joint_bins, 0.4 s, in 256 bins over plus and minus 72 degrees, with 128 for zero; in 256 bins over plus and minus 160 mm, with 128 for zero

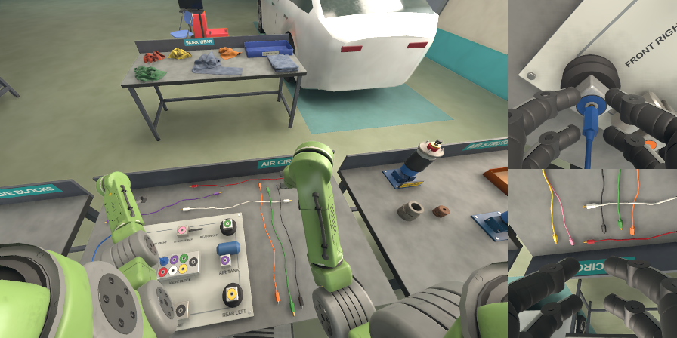R joints -19 -35 82 90 43 -144 -23, 468 -123 384, 47 -8 -88, 1 100 -8, 19, tips 18 -18 147, 18 18 147, -18 17 147, -18 -17 147. L joints 39 5 50 34 23 -118 54, 382 535 118, -27 14 -95, -57 -82 4, 20, tips 18 18 147, 18 -18 147, -18 -18 147, -18 18 146. Torso joints 829. Base. Camera 109 4 890, 63 2 -78, 3 -100 0

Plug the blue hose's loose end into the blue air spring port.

128 128 128 128 128 128 128 40 128 128 128 128 128 128 128 128 128 128 128 128 119 135 119 122 110 128 138 40 128 128 128 128 128 128 128 128 128 128 128 128 128 128 128 128
